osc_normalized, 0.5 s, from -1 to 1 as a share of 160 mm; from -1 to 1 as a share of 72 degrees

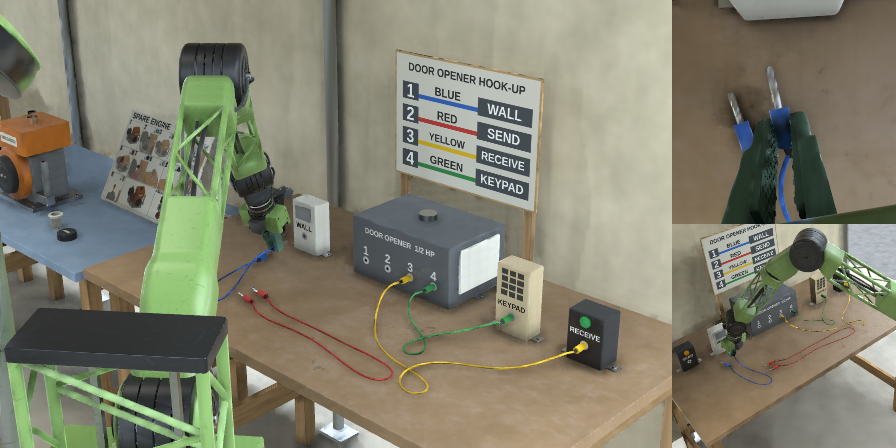R 1037 18 835, 34 -16 -93, -43 -90 0, 12. Base. Camera -1322 -486 1880, 92 14 -38, 14 -99 -2

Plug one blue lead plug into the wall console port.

[0.161, -0.154, -0.003, 0.005, 0.002, -0.152, 0.99, 0.000, 0.000, 0.000]
